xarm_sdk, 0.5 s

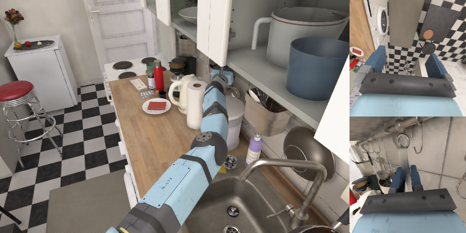R 731 -964 405, 62 -73 28, -77 -63 7, 17. L 511 -15 644, 0 0 -100, 0 100 0, 94. Camera -119 -410 846, 77 -25 -59, -34 -94 -4
right.set_servo_cartesian([731.1, -964.1, 405.2, 13.5, -73.0, 116.3])
right.set_gripper_position(155)
left.set_servo_cartesian([511.3, -15.2, 643.9, -180.0, 0.0, -179.9])
left.set_gripper_position(850)

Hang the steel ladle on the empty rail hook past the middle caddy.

right.set_servo_cartesian([735.1, -964.2, 392.0, 10.3, -73.4, 115.1])
right.set_gripper_position(0)
left.set_servo_cartesian([511.3, -15.0, 643.8, -179.9, 0.0, -179.9])
